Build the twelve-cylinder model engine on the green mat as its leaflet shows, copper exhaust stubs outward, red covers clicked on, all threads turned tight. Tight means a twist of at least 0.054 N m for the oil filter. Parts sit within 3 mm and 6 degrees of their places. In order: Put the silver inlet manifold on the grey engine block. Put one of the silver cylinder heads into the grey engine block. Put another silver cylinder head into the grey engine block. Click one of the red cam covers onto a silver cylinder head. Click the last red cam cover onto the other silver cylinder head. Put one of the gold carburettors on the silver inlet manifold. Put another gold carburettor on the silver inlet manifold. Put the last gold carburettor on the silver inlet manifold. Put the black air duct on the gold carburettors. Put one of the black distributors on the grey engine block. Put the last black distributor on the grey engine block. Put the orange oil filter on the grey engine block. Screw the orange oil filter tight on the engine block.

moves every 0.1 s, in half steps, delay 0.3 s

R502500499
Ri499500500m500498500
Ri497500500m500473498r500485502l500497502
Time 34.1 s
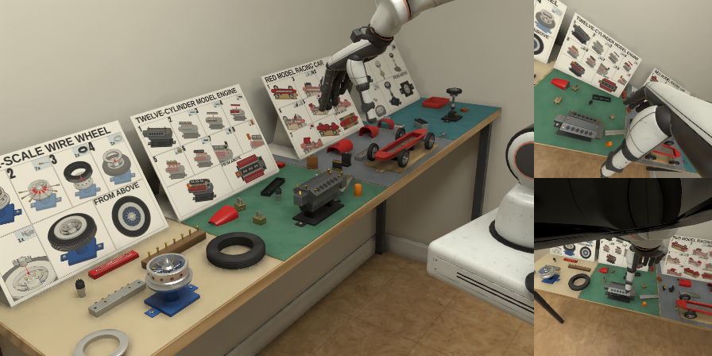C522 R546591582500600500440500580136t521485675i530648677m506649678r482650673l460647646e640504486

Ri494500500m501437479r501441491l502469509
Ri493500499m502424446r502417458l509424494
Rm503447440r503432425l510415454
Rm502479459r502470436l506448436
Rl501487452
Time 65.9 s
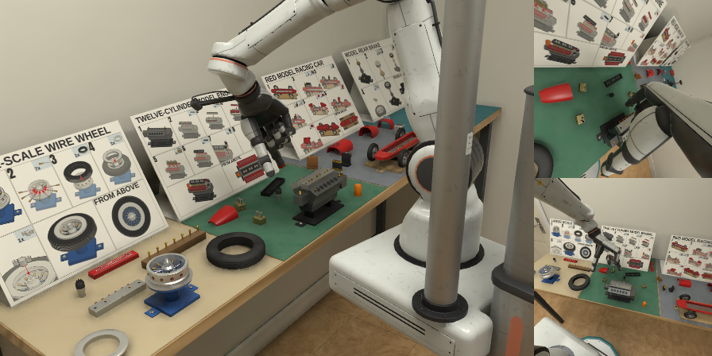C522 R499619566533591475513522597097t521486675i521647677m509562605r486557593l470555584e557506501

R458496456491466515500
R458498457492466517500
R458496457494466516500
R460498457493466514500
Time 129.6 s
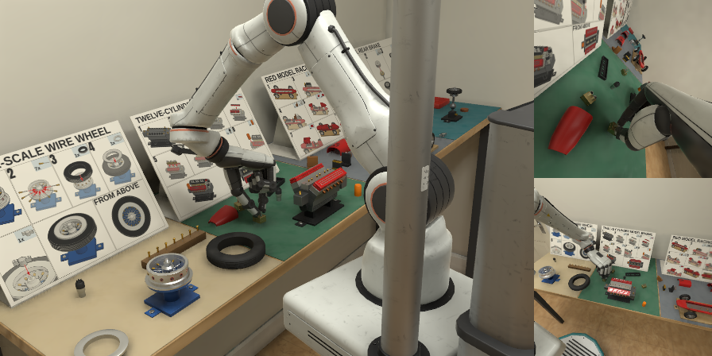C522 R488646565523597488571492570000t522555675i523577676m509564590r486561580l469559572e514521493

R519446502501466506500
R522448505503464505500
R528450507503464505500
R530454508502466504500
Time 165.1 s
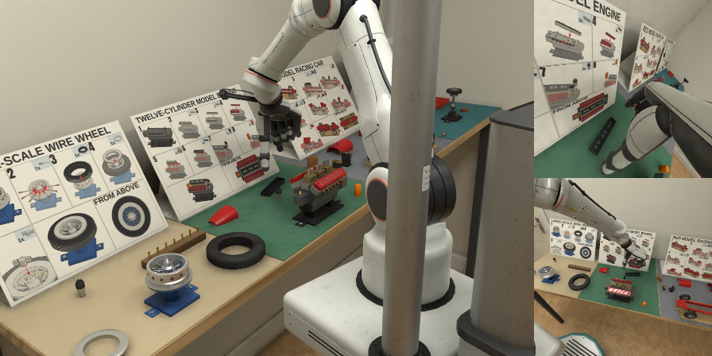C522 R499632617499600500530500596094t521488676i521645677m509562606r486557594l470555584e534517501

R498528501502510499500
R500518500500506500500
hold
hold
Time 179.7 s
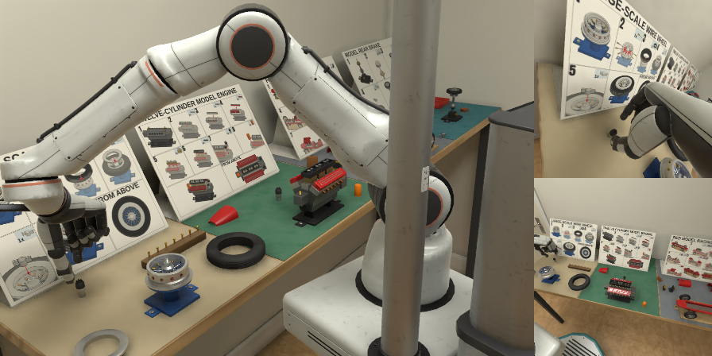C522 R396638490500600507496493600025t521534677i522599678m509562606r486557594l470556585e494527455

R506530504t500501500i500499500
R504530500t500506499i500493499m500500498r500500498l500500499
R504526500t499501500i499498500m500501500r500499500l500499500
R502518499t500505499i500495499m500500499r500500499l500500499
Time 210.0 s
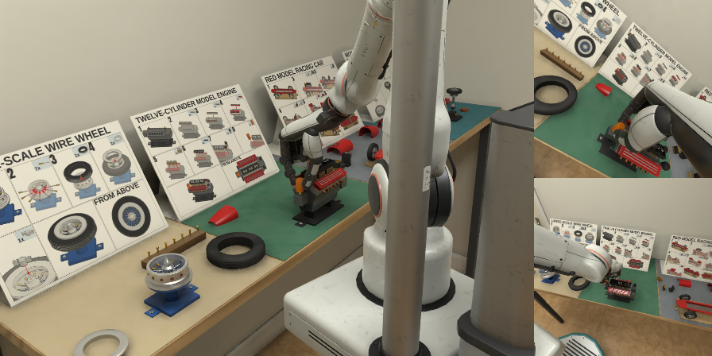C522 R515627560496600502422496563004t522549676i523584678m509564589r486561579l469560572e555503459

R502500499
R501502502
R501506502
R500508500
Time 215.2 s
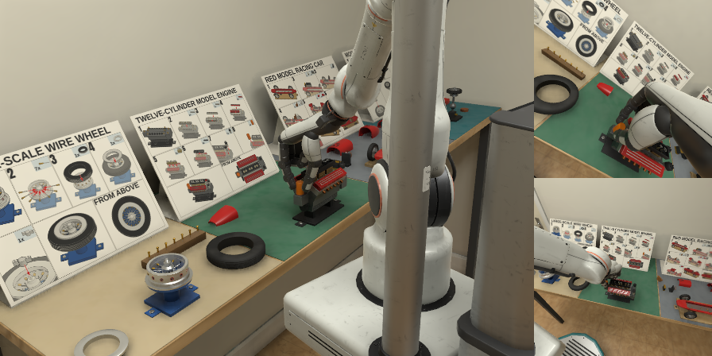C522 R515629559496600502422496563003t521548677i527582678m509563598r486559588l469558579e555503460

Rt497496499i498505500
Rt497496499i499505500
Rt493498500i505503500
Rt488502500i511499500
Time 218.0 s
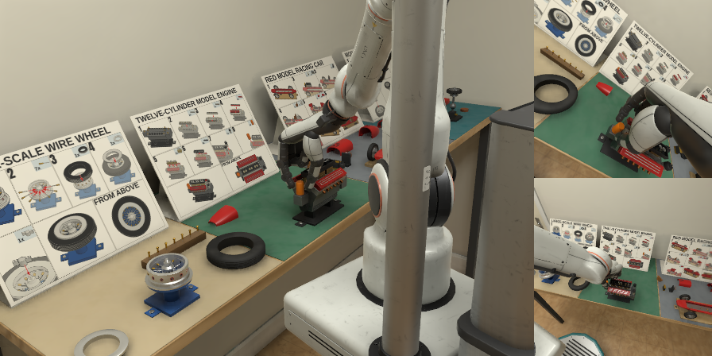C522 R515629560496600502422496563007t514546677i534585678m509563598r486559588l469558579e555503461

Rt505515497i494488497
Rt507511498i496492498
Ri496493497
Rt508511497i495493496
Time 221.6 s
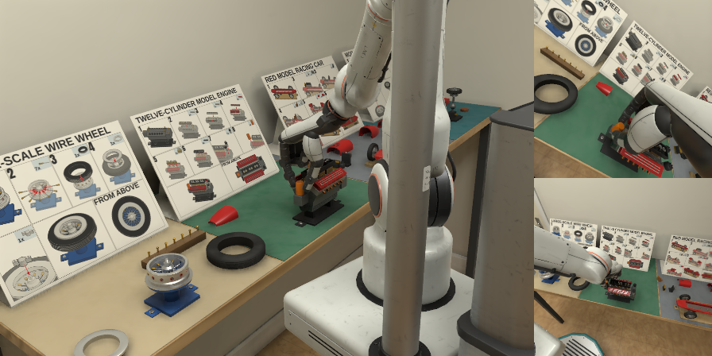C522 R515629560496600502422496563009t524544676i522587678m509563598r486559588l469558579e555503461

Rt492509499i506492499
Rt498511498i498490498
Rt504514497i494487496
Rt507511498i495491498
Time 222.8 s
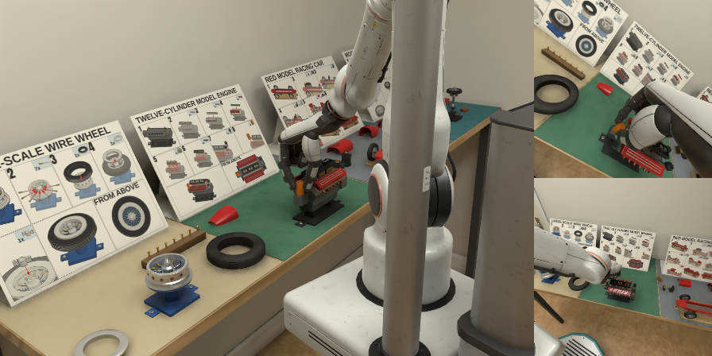C522 R515629559496600502422496563002t517548677i531580678m509563598r486559588l469558579e555503460

Rt500501499i497501500
Rt499498499i498503500
Rt498496499i499505500
Rt496497499i501504499
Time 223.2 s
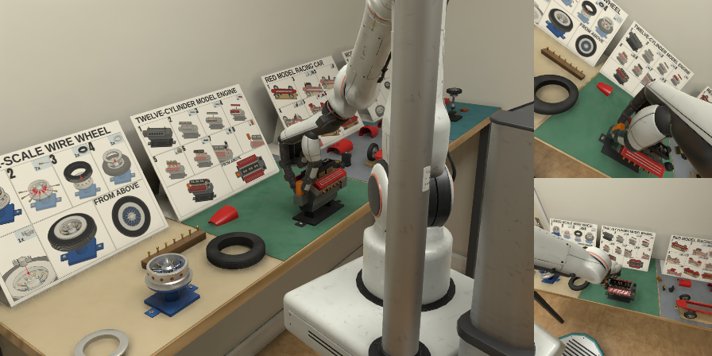C522 R514629559496600502422496563004t525547677i523582678m509563598r486559588l469558579e555503461

Rt491500500i507502500
Rt486504500i513498500
Rt485508500i514493500
Rt490508500i509492500
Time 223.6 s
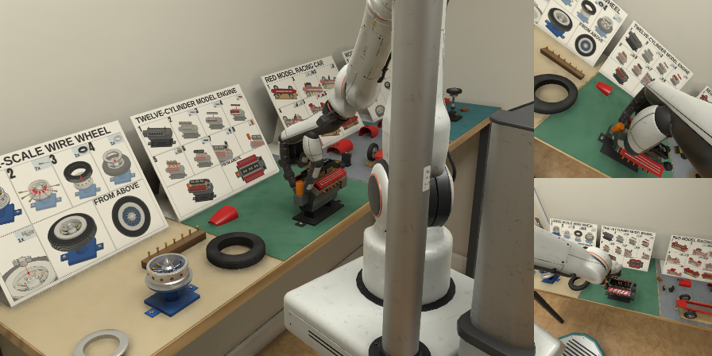C522 R515629560496600502422496563010t522543676i523587678m509563598r486559588l469558579e555503461

Rt496510499i501491499
Rt502513497i495488497
Rt506515497i494487496
Rt507511498i496493498
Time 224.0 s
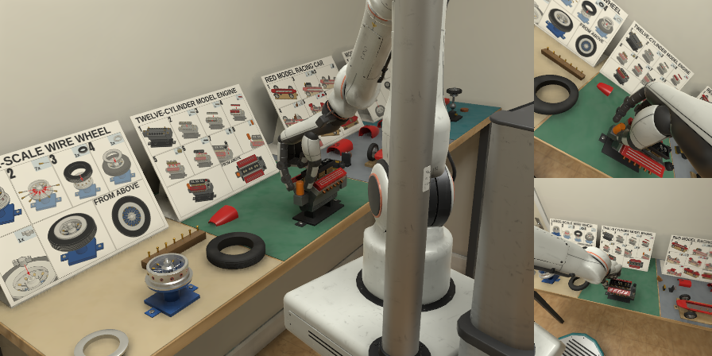C522 R514629559496600502422496563002t512549677i538581678m509563598r486559588l469558579e555503460

Ri496493497
Rt508511497i495493497
Rt509511496i495493496
Rt510512495i494492496
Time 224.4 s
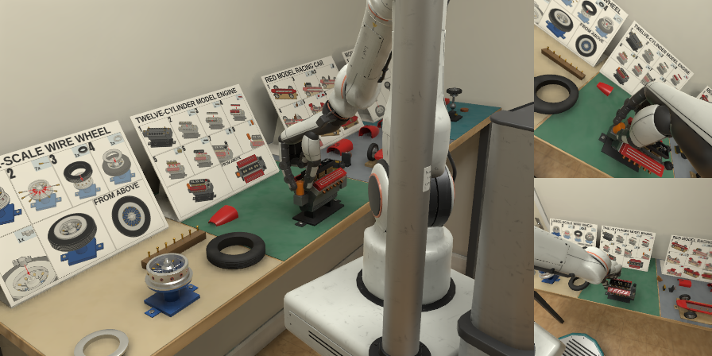C522 R515629559496600502422496563000t513550678i535576678m509563598r486559588l469558579e555503460

Rt510513495i494491496
Rt508514495i494489496
Rt507515495
hold
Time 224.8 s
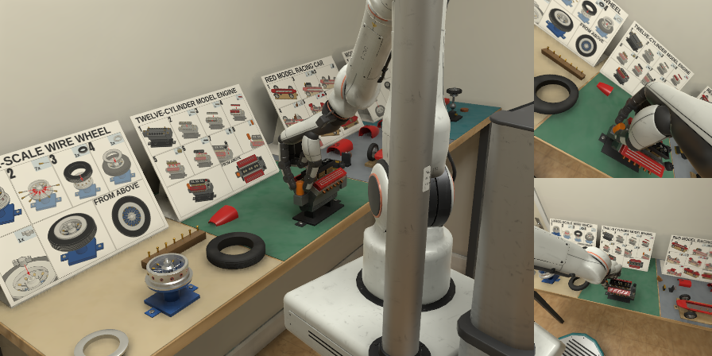C522 R515629559496600502422496563002t518548677i531580678m509563598r486559588l469558579e555503460

Rt499500499i498502500
Rt498497499i499505500
Rt497496499i499506500
Rt493498500i504503500
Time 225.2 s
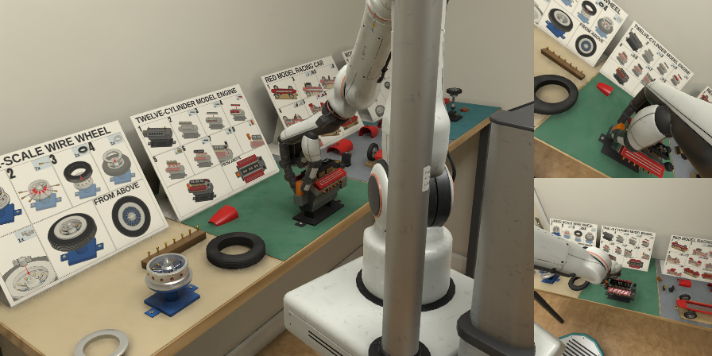C522 R514629559496600502422496563004t526547677i523582678m509563598r486559588l469558579e555503461

Rt487502500i511499500
Rt484506500i515494500
Rt487508500i512493500
Rt493509499i504492499
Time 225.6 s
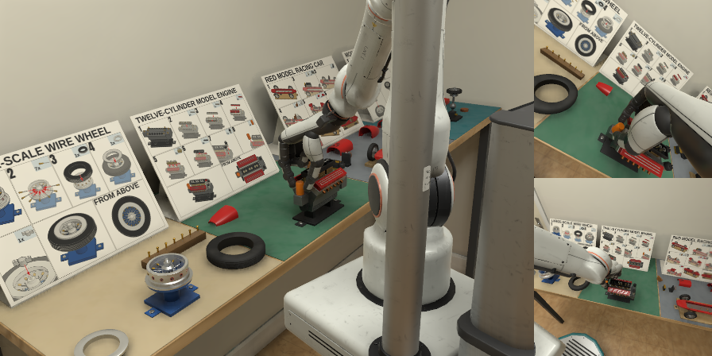C522 R515629560496600502422496563011t520544676i525587678m509563598r486559588l469558579e555503461

Rt500512498i497489497
Rt504515497i493487496
Rt507512498i495492498
Ri496493498
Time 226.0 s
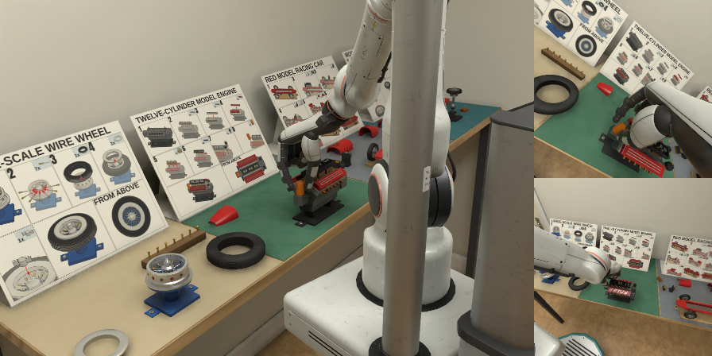C522 R515629559496600502422496563000t512549678i538578678m509563598r486559588l469558579e555503460

Rt508511497i496493497
Rt509511496i495493496
Rt509512495i494493496
Rt510513495i494492496
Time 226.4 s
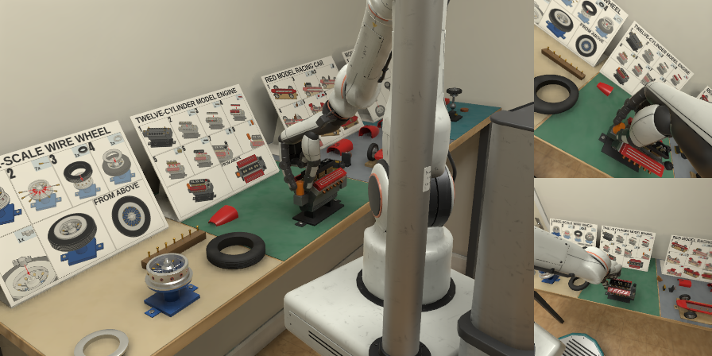C522 R515629559496600502422496563000t513550678i535576678m509563598r486559588l469558579e555503460

Rt509514495i495490496
Rt508515495i496489496
Ri497488496
Rt500501499i497502500
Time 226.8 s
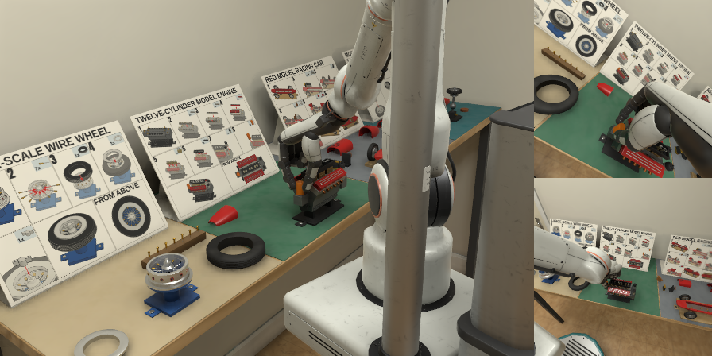C522 R514629559496600502422496563003t520547677i528581678m509563598r486559588l469558579e555503461

Rt498498499i498504500
Rt497496499i499506500
Rt495497500i502504500
Rt489500500i508501500
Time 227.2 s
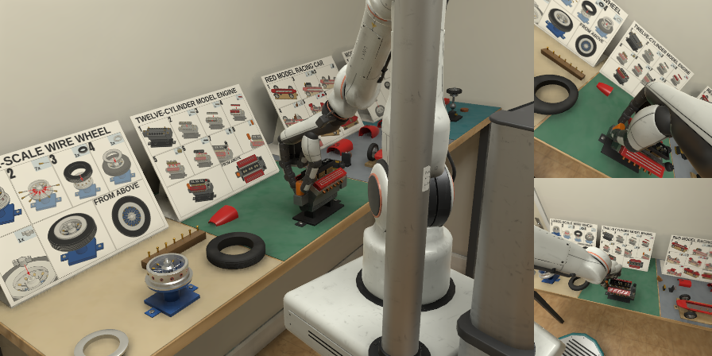C522 R514629559496600502422496563005t526547677i523583678m509563598r486559588l469558579e555503461

Rt485505500i514496500
Rt485508500i514493500
R502500499t491509499i507492499
Rt497510498i499490498
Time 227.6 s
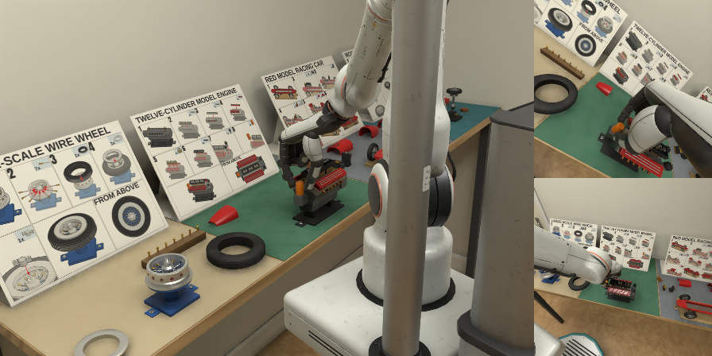C522 R515629560496600502422496563010t520544676i526587678m509563598r486559588l469558579e555503461

Rt503514497i494488497
Rt505515497i494488497
Rt507511498i496493498
Ri496493497
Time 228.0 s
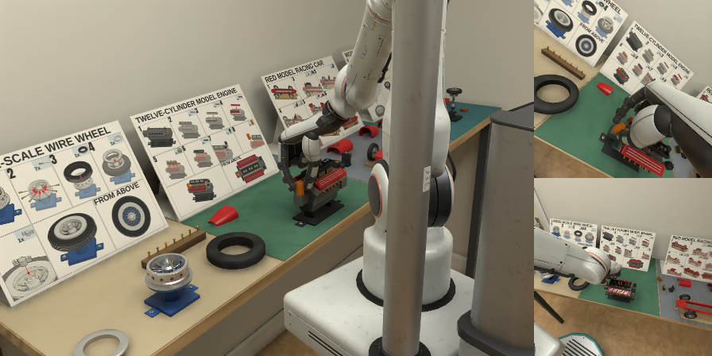C522 R515629559496600502422496563000t512551677i537576677m509563598r486559588l469558579e555503460

Rt508511496i495493496
Rt509511496i494492496
Rt509512495i494491496
Rt509513495i495490496
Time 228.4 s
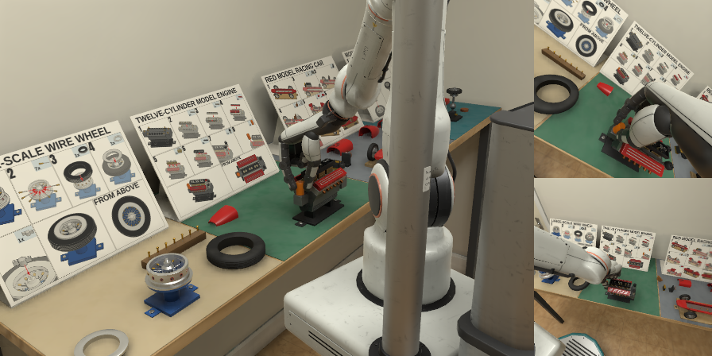C522 R515629559496600502422496563000t514550678i534578678m509563598r486559588l469558579e555503460

Rt508514495i496489496
Rt506515495i497488496
Rt504515495
Rt499499499i498503500
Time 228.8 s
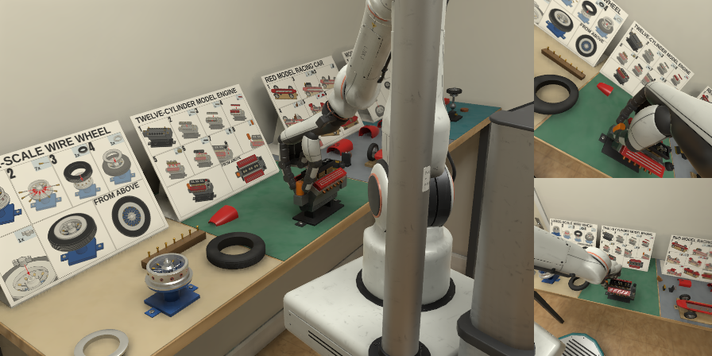C522 R514629559496600502422496563004t522548677i527581678m509563598r486559588l469558579e555503461

Rt498496499i499506500
Rt496496500i500505500
Rt491498500i505502500
Rt486502500i511498500
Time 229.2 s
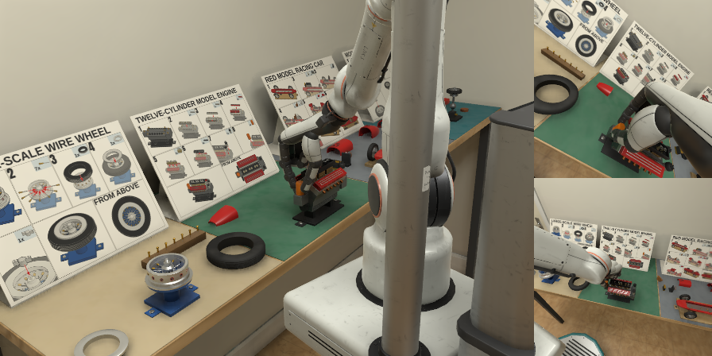C522 R515629559496600502422496563006t526547676i523584678m509563598r486559588l469558579e555503461

Rt484507500i514494500
Rt489509500i511492500
Rt495510499i503491499
Rt501512498i496489497
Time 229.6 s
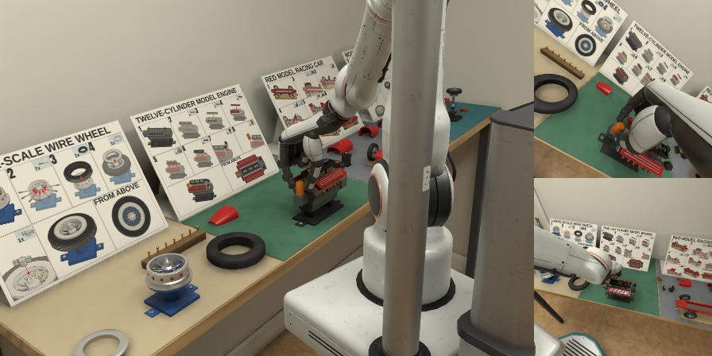C522 R515629560496600502422496563009t514545676i531586678m509563598r486559588l469558579e555503461

Rt505515497i493487496
Rt507511497i495492497
Ri496493497
Rt508510497i496493497
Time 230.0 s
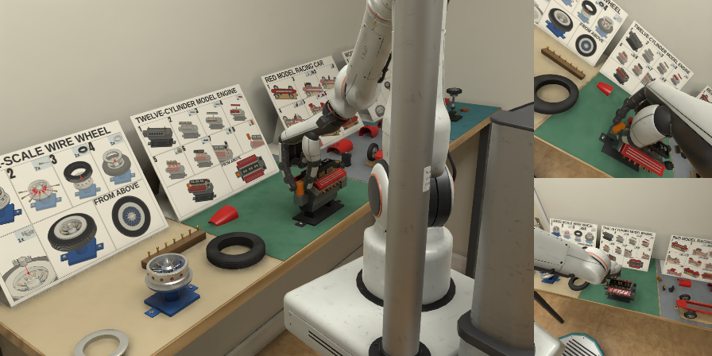C522 R515629559496600502422496563000t512551678i537576677m509563598r486559588l469558579e555503460

Rt508511496i495492496
Rt509512496i494492496
Rt509513495i494491495
Rt508514495i495490496
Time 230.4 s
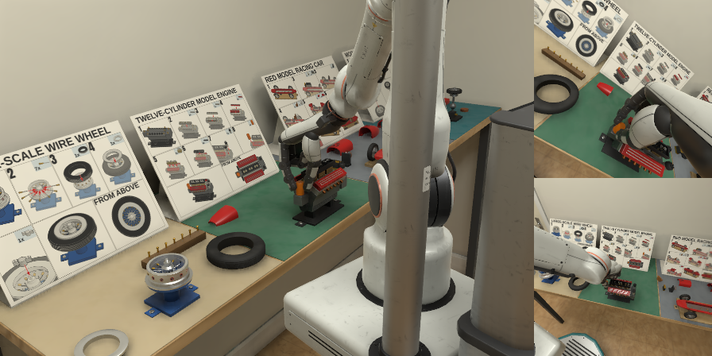C522 R515629559496600502422496563000t515549678i533578678m509563598r486559588l469558579e555503460

Rt507515495i496488496
hold
Rt500500499i498501500
Rt498497499i499504500
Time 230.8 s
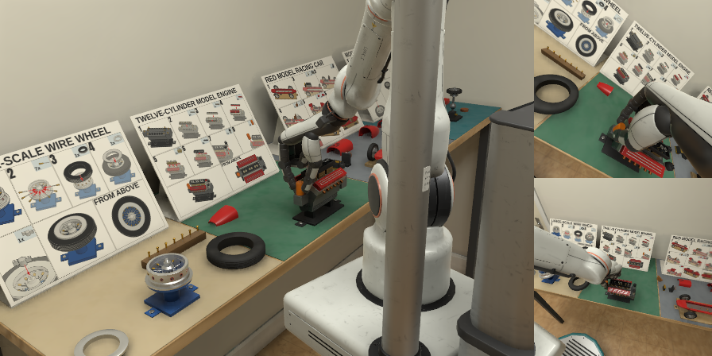C522 R515629559496600502422496563004t523548677i526582678m509563598r486559588l469558579e555503461

Rt497496499i499505500
Rt494497500i503503500
Rt488500500i509500500
Rt484505500i514495500
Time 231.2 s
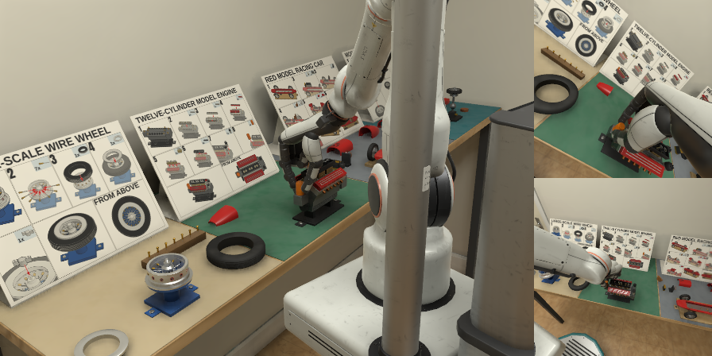C522 R515629559496600502422496563006t526546676i522585678m509563598r486559588l469558579e555503461

Rt486508500i513493500
Rt492510499i506492499
Rt499512498i499490498
Rt504514497i494487496
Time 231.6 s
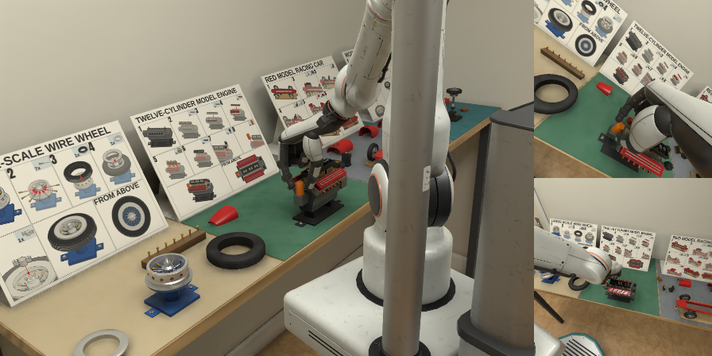C522 R515629559496600502422496563007t513546677i535584678m509563598r486559588l469558579e555503461

Rt507511498i494491497
hold
Rt508511497i496493497
Rt508511496i495493496
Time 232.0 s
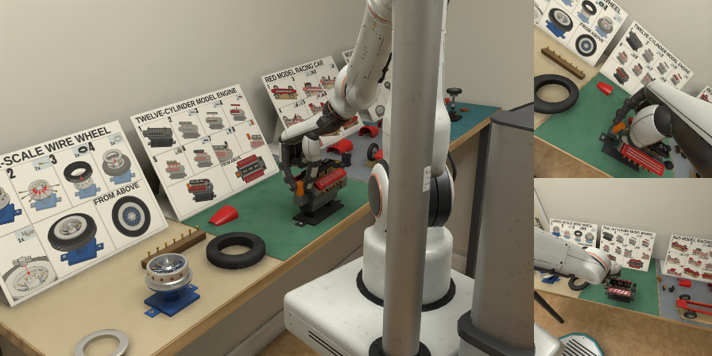C522 R515629559496600502422496563000t513551677i536576677m509563598r486559588l469558579e555503460

Rt509512496i495492496
Rt509512495i494491496
Rt509513495i495490496
Rt508514495i495489496
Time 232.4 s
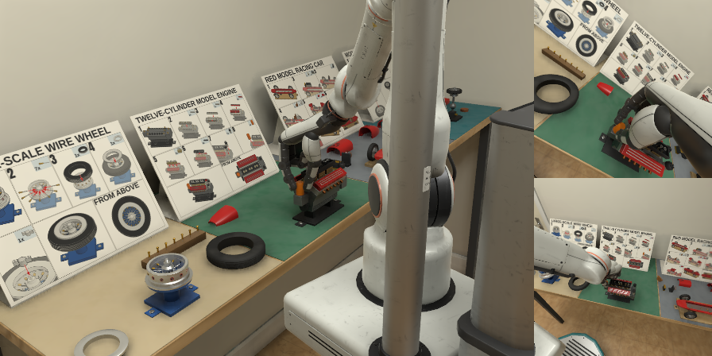C522 R515629559496600502422496563001t516549677i532579678m509563598r486559588l469558579e555503460

hold
R503498503t500501499i497501500
Rt498498499i498503500
Rt498496499i499505500
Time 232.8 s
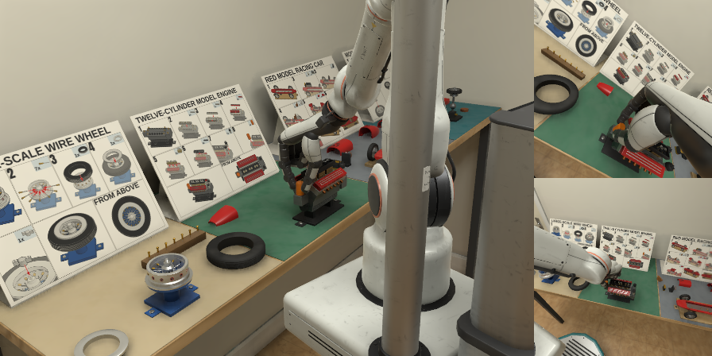C522 R514629559496600502422496563004t525548677i524582678m509563598r486559588l469558579e555503461

Rt496497500i501504500
Rt491499500i507502500
Rt485504500i512497500
Rt484508500i514493500
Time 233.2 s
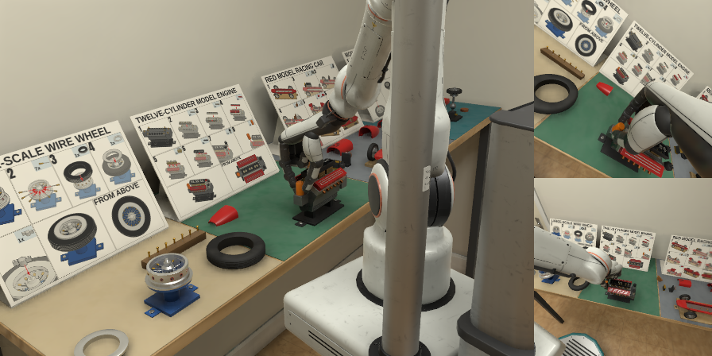C522 R515629560496600502422496563009t524545676i522586678m509563598r486559588l469558579e555503461

Rt490509500i509492500
Rt496510499i501491499
Rt502513497i495488497
Rt506515496i494487496
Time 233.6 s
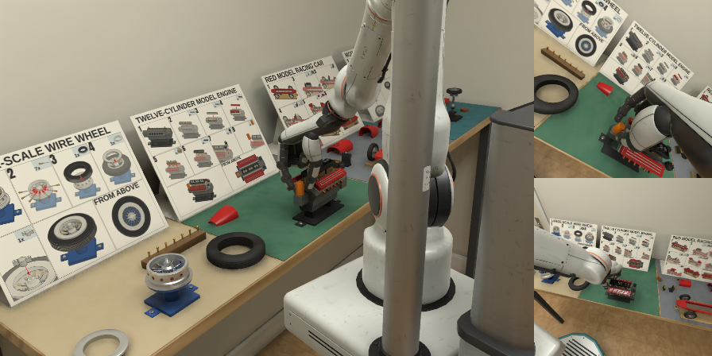C522 R515629559496600502422496563004t512548677i537583678m509563598r486559588l469558579e555503461

Rt507511497i496492497
Ri496493497
Rt508511497i495493496
Rt509511496i494493496
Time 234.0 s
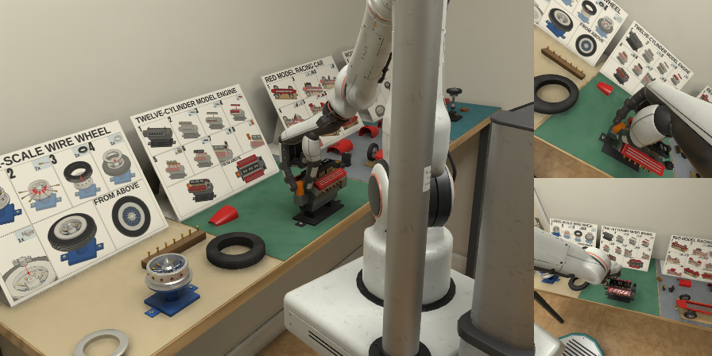C522 R515629559496600502422496563000t513551677i536576678m509563598r486559588l469558579e555503460

Rt509512496i494492496
Rt509513495i494490496
Rt508514495i495489496
Rt507515495
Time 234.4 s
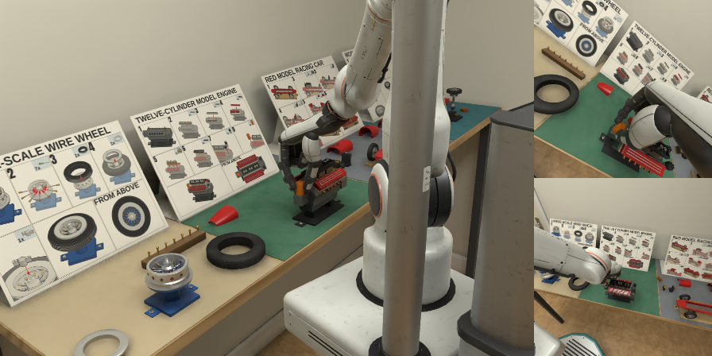C522 R515629559496600502422496563000t516549677i532579678m509563598r486559588l469558579e555503461

Ri499488496
Rt499500499i498502500
Rt498496499i498505500
Rt497496499i499505500
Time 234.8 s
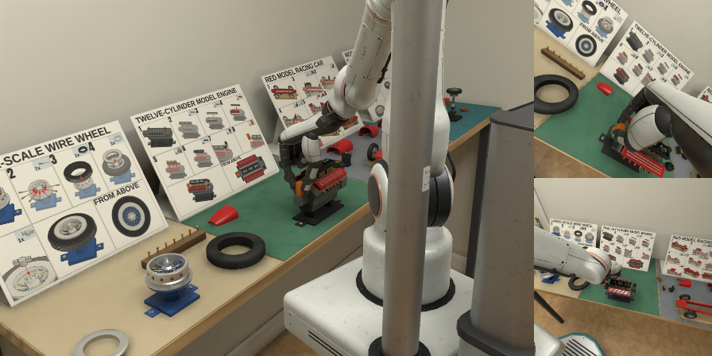C522 R514629559496600502422496563004t526548677i524582678m509563598r486559588l469558579e555503461

Rt492498500i504503500
Rt487502500i511499500
Rt484506500i514495500
Rt487508500i512493500
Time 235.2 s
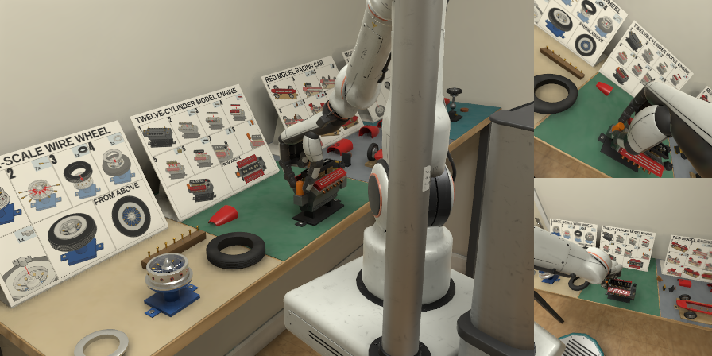C522 R515629560496600502422496563010t524544676i523587678m509563598r486559588l469558579e555503461

Rt493509499i504492499
Rt500512498i497489497
Rt505515497i494487496
Rt507511498i495492498
